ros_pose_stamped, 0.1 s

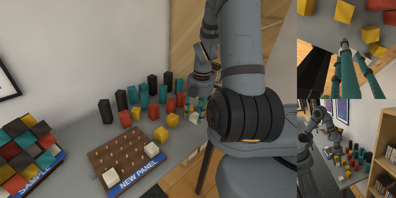R 380 -82 81, 0 -1 -100, 95 -32 1, 51. Base. Camera 89 398 557, 65 -50 -57, -63 -77 -5
pose: {position: {x: 0.3805, y: -0.0823, z: 0.0810}, orientation: {x: 0.811, y: 0.585, z: -0.001, w: 0.005}}
gripper: {position: 0.0508}
base: {forward: 0.0000, left: 0.0000, turn_left: 0.000}

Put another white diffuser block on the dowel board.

pose: {position: {x: 0.3929, y: -0.0295, z: 0.0914}, orientation: {x: 0.809, y: 0.587, z: 0.000, w: 0.003}}
gripper: {position: 0.0320}
base: {forward: -0.0002, left: 0.0000, turn_left: 0.000}
